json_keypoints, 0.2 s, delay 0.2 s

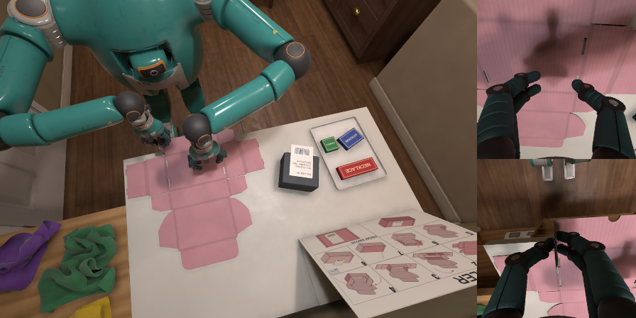R 343 -40 43, -1 1 -100, 2 100 1, 0, tips 0 -9 145, 12 6 146, -12 6 146. L 468 117 60, 1 -2 -100, 1 100 -2, 48, tips 0 33 146, 12 -32 147, -12 -32 147. Base. Camera 736 159 751, -35 8 -93, 24 97 0
{"right": {"points": [343.9, -40.9, 162.6, 342.4, -50.2, 42.6, 342.7, -30.2, 42.7], "thumb": [0.0, -8.9, 144.7], "index": [11.5, 6.3, 146.1], "middle": [-11.5, 6.5, 146.1]}, "left": {"points": [466.8, 119.6, 179.7, 467.9, 151.6, 59.1, 467.1, 83.3, 60.4], "thumb": [0.0, 33.0, 145.8], "index": [11.5, -32.5, 146.8], "middle": [-11.5, -32.4, 146.5]}, "base": [0.0, 0.0, 0.000]}

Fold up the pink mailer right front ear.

{"right": {"points": [343.0, -46.2, 163.2, 341.5, -55.5, 43.1, 341.9, -35.5, 43.3], "thumb": [0.0, 2.2, 139.4], "index": [11.5, -2.1, 142.6], "middle": [-11.5, -1.9, 142.6]}, "left": {"points": [479.0, 111.6, 179.6, 476.7, 142.8, 58.8, 475.4, 74.5, 60.5], "thumb": [0.0, 33.5, 146.4], "index": [11.5, -32.6, 146.7], "middle": [-11.5, -31.9, 147.1]}}
